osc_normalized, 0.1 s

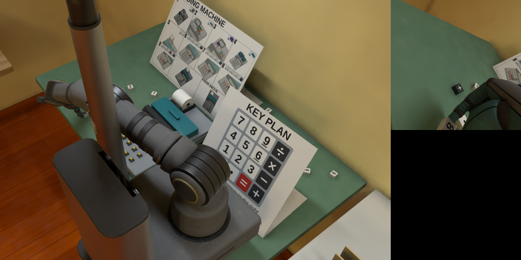R 42 594 37, 0 0 -100, 85 52 0, 5, tips 13 26 104, 13 52 105, 6 37 57. Base. Camera -295 -432 1101, 41 52 -75, 79 -61 1

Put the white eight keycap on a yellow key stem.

[0.088, -0.088, 0.061, 0.002, -0.001, 0.206, 1.00, 0.000, 0.000, 0.000, 0.000, 0.000, 0.000, 0.000, 0.000, -0.009, 0.000, 0.000, 0.000]
